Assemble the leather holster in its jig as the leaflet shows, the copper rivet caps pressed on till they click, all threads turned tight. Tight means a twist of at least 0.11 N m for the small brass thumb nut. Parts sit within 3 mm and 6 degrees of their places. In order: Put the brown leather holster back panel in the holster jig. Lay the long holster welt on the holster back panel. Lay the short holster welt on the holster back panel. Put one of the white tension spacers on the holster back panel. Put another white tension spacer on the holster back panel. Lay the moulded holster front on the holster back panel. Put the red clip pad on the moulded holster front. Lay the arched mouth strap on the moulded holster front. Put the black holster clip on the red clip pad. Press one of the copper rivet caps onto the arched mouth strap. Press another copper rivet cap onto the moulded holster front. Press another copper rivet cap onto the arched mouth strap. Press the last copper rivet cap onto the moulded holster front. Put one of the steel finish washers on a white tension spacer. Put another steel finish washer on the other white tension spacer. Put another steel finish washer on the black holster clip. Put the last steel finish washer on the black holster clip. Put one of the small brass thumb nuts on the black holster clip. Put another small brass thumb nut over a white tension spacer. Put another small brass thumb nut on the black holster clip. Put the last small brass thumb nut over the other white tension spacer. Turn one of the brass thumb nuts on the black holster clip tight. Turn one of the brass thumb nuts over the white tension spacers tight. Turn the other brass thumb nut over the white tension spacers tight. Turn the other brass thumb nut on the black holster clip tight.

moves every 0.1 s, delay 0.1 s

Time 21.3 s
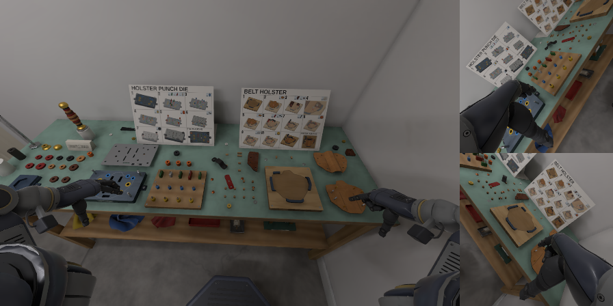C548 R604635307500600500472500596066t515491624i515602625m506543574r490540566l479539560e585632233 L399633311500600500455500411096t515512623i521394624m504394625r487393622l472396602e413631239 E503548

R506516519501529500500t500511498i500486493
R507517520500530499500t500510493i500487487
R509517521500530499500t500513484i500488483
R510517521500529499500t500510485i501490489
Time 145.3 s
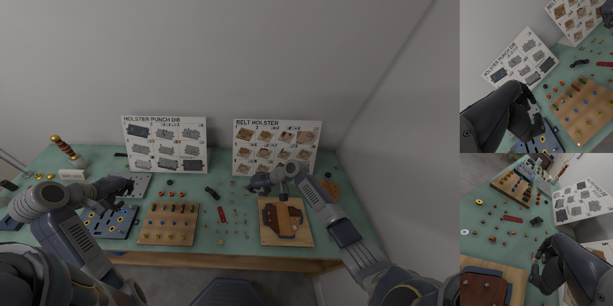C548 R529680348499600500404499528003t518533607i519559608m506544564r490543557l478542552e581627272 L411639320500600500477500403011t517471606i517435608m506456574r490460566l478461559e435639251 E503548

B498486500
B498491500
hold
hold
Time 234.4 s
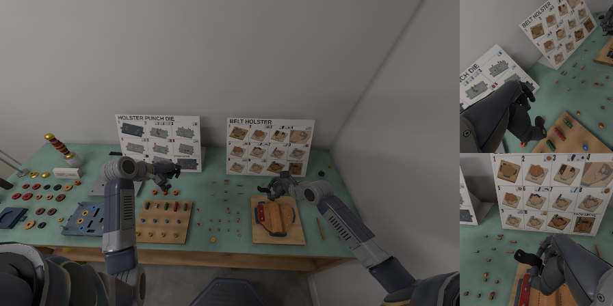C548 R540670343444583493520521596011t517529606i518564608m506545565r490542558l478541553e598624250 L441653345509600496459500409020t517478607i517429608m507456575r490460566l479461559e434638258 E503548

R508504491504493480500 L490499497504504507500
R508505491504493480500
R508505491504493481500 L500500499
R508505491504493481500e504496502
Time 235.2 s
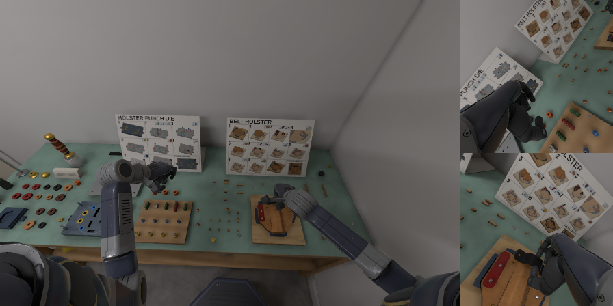C548 R549676336500600500504500600011t517529606i518564608m506545565r490542558l478541553e601621251 L437653344500600500455500411020t517478607i517429608m507456575r490460566l479461559e435638256 E503548

R502509497
hold
R500500499
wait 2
R499506499
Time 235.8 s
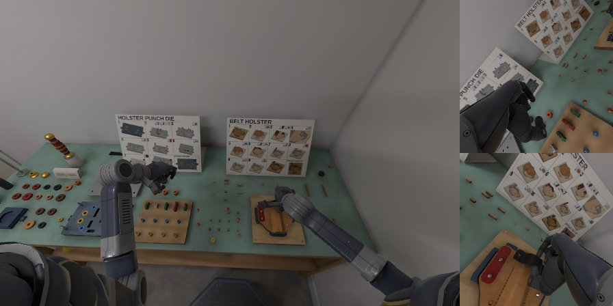C548 R550680336504600500504500600011t517529606i518564608m506545565r490542558l478541553e600622250 L437653344500600500455500411020t517478607i517429608m507456575r490460566l479461559e435638256 E503548

R499512499
R499509499
hold
hold
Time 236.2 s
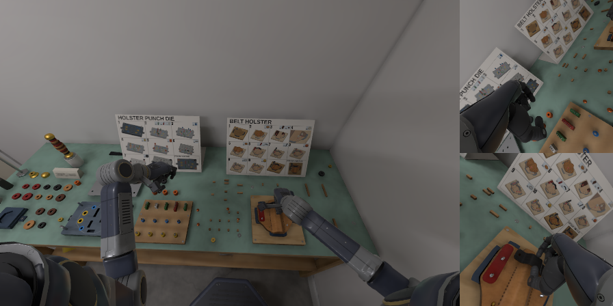C548 R550683336504600500504500600011t517529606i518564608m506545565r490542558l478541553e599623250 L437653344500600500455500411020t517478607i517429608m507456575r490460566l479461559e435638256 E503548

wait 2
R500499499501500501500
R500499499502499501500
R500500499
R500502499
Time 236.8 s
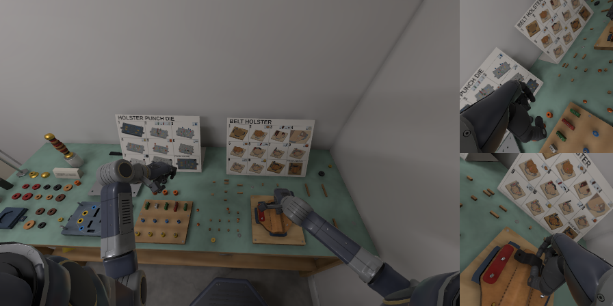C548 R550683336503600501503499600011t517529606i518564608m506545565r490542558l478541553e599623249 L437653344500600500455500411020t517478607i517429608m507456575r490460566l479461559e435638256 E503548

R500503499
R500503499
R500504499
R500505499
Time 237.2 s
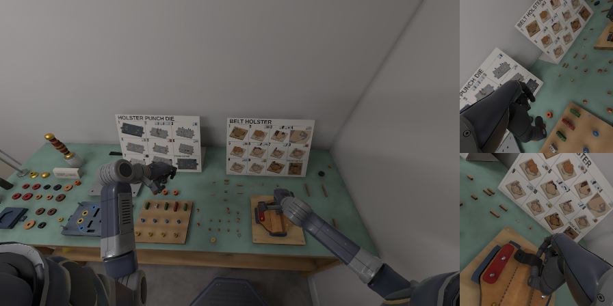C548 R550684336503600501503498600011t517529606i518564608m506545565r490542558l478541553e599623249 L437653344500600500455500411020t517478607i517429608m507456575r490460566l479461559e435638256 E503548

R500503499
hold
hold
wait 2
R501501499
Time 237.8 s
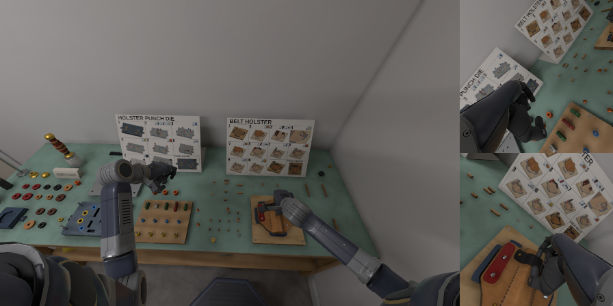C548 R550686336503600502503498600011t517529607i518564608m506545565r490542558l478541553e598623249 L437653344500600500455500411020t517478607i517429608m507456575r490460566l479461559e435638256 E503548

hold
hold
Rt500501499i500496498
Ri500499500
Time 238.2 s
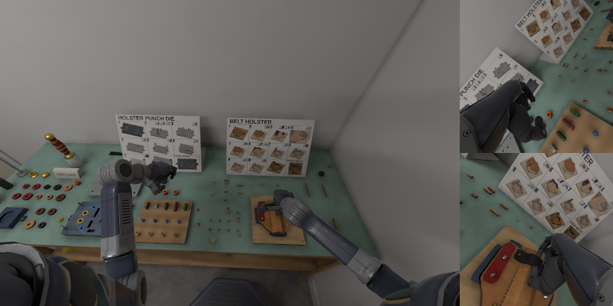C548 R550686336502600502503498600011t517529607i518564608m506545565r490542558l478541553e599623249 L437653344500600500455500411020t517478607i517429608m507456575r490460566l479461559e436638256 E503548

Rt500499500i500501500
Rt500498500i500502500
Rt500496500i500504500
Rt499495500i499505500
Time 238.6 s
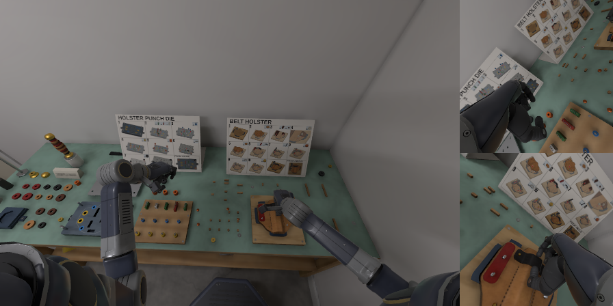C548 R550686336503600502503498600012t517527606i518565607m506545565r490542558l478541553e598623249 L437653344500600500455500411020t517478607i517429608m507456575r490460566l479461559e435638256 E503548

Rt499494501i499506500m500499504r500499503l500500502
Ri499505501m500500506r500498503l500500503
Rt500496500i500502500m500499507r500498504l500499503
Rt500497500r500499503l500500503
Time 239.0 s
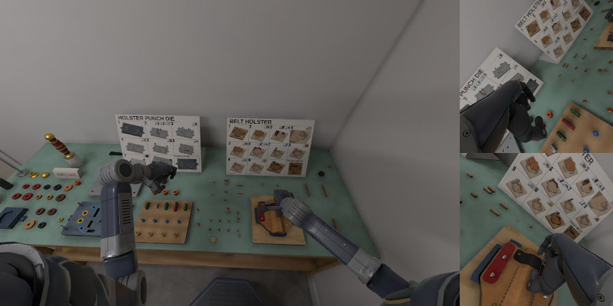C548 R550686336503600501503499600020t516522606i517572608m506544570r490540561l478541555e599623249 L437653344500600500455500411020t517478607i517429608m507456575r490460566l479461559e435638256 E503548

R500499499t500498501i500499500m500500503l500500502
R500494499t500499501r500500502l500500502
R500487499m500500501r500501503l501499502
R500479500500500501500t500502500
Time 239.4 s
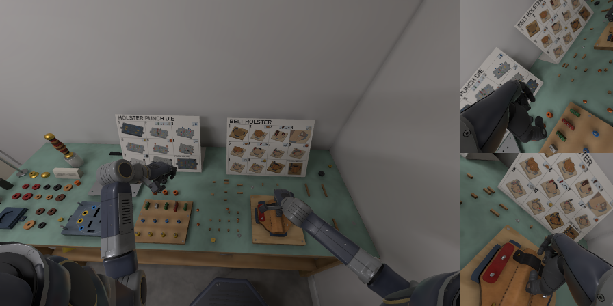C548 R550684336503600501503499600022t517520607i517571608m506544574r490540564l478540558e599623249 L437653344500600500455500411020t517478607i517429608m507456575r490460566l479461559e435638256 E503548

R501472500499499502500
R506464502499491502500e524476510
R513459503499483501500e536460513
R521458501499480501500e539450508
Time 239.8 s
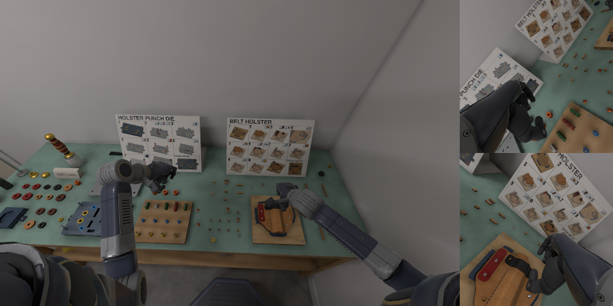C548 R552671337500600501494500600020t517522607i517571608m506543574r491540566l479539559e605618251 L437653344500600500455500411020t517478607i517429608m507456575r490460566l479461559e436638256 E503548

R527461498500480501500e537444500
R533466494500481500500
R538470491500483500500
R540474488500484501500
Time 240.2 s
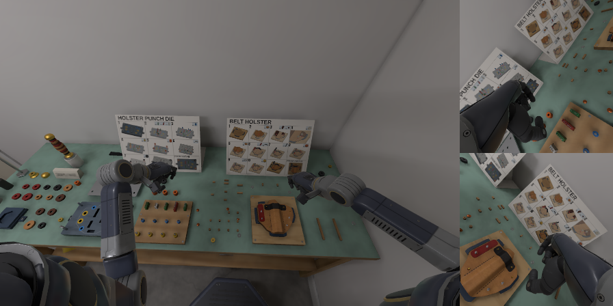C548 R565655335501600500464500593020t517522607i517571608m506543574r491540566l479539559e620594251 L436653344500600500455500411020t517478607i517429608m507456575r490460566l479461559e435638256 E503548

R542477487500486501500
R543480486500488500500
R542482485500488500500
R541484484500488501500
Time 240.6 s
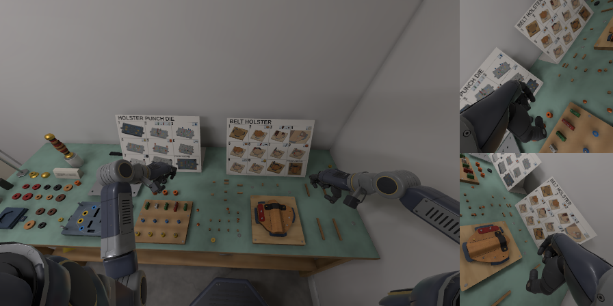C548 R584645330501600500446500584020t517522607i517571608m506543574r491540566l479539559e626576240 L436653344500600500455500411020t517478607i517429608m507456575r490460566l479461559e435638256 E503548

R539486484500489501500
R532489487499491500500
R523493490499493500500
R512496494
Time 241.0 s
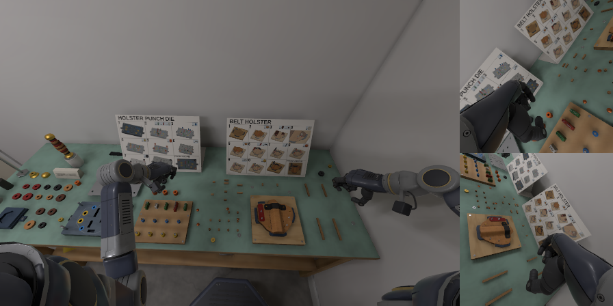C548 R599640325500600500434499575020t517522607i517571608m506543574r491540566l479539559e625578231 L436653344500600500455500411020t517478607i517429608m507456575r490460566l479461559e435638257 E503548

R503498498500499499500
hold
hold
R499500499500500500500
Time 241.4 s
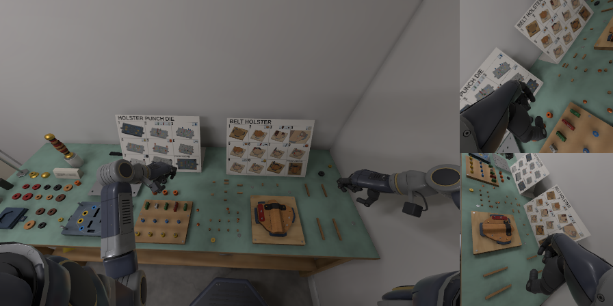C548 R602639324500600500432500574020t517522607i517571608m506543574r491540566l479539559e625578230 L436653344500600500455500411020t517478607i517429608m507456575r490460566l479461559e435638256 E503548

hold
B501502500
B503509500
R498499499 B506518501
B509528501
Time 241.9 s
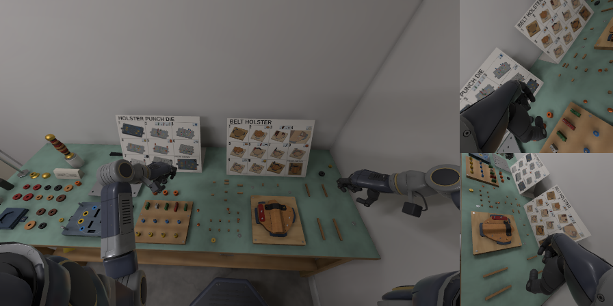C548 R601640324499600500432499574020t517522607i517571608m506543574r491540566l479539559e623578231 L436653345500600500455500411020t517478607i517429608m507456575r490460566l479461559e434638257 E503548

B512537501
B515545501
B517551502
B518555502
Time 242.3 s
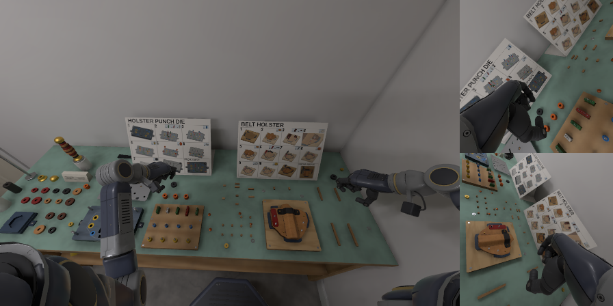C548 R601639324500600500432500574020t517522607i517571608m506543574r491540566l479539559e624578231 L436653345500600500455500411020t517478607i517429608m507456575r490460566l479461559e434638257 E503548

B519559502
B521562502
B521563502
B520562502
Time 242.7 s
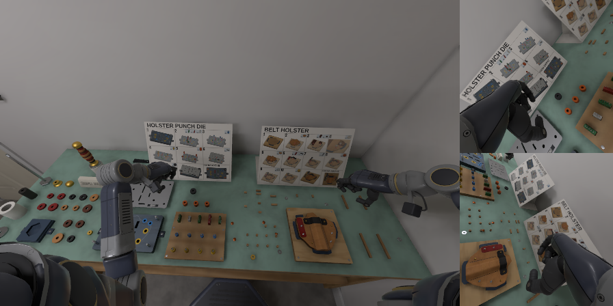C548 R601639324500600500432500574020t517522607i517571608m506543574r491540566l479539559e624578230 L436653345500600500455500411020t517478607i517429608m507456575r490460566l479461559e435638257 E503548

B520560502
B519557502
B517552502
B515545501
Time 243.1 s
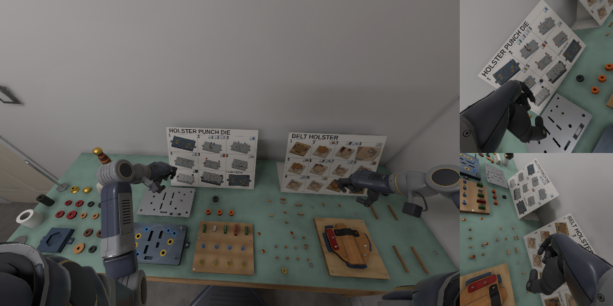C548 R602639323500600500432500574020t517522607i517571608m506543574r491540566l479539559e625578230 L437653344500600500455500411020t517478607i517429608m507456575r490460566l479461559e436638256 E503548

B513538501
B510530501
B507521501
B504511500
